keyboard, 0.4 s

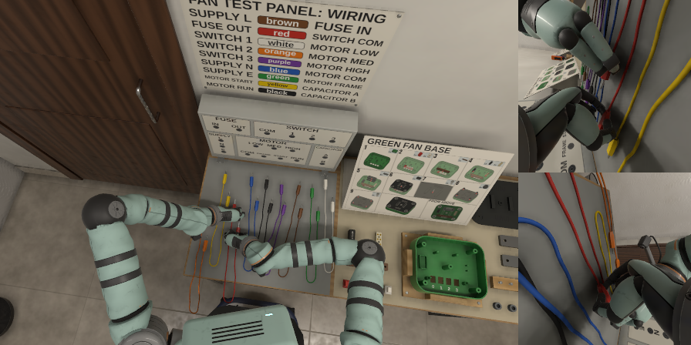R -76 1138 218, 8 82 56, -99 0 14, 2, tips 14 28 91, 15 47 92, 6 38 52. L -89 1139 299, 8 82 56, -99 -1 14, 1, tips 15 -30 89, 16 -48 91, 6 -38 52. Base. Camera 1146, 0 93 36, 100 0 0

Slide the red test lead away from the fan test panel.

R> a7 f4 s44 k2 x2 thumb 0 -1 0 index 0 0 1 L> a7 f4 s44 k2 x1 thumb 0 -2 -1 index 1 1 -1
